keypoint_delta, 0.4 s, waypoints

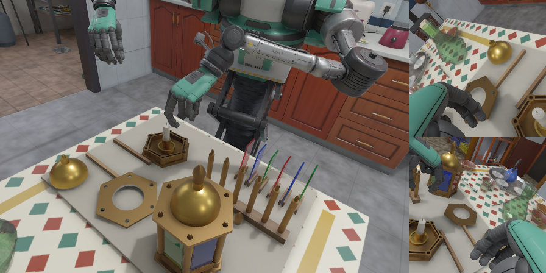R -226 270 721, 25 96 -9, 3 -10 -99, 30, tips 15 24 124, 21 69 126, 4 69 125, -12 70 122, -28 72 109. L -20 343 529, -1 100 0, 83 1 56, 34, tips 15 -22 124, 24 -71 125, 6 -71 126, -10 -40 66, -21 -39 59. Base. Camera 515, 6 60 80, 99 -10 0

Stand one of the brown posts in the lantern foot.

R500500500500499496500500505t500501500i500500500m500500500r500500500 L578495409503501504495501499t500501500i500499500m500500500r500500499l500500500 B500500500
